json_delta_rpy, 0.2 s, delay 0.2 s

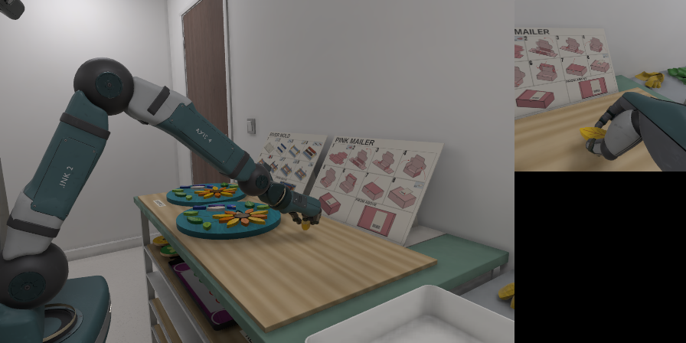R 648 217 64, 28 62 -74, 90 -43 -2, 11, tips 15 27 124, 16 62 125, 6 44 66. Base. Camera 313 -607 362, 23 96 -17, 97 -24 -3

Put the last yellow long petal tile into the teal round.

{"arm": {"position": {"x": -30.1, "y": 52.9, "z": 0.3}, "rotation": {"roll": 1.1, "pitch": -0.3, "yaw": 4.8}, "grip": 0.00}}
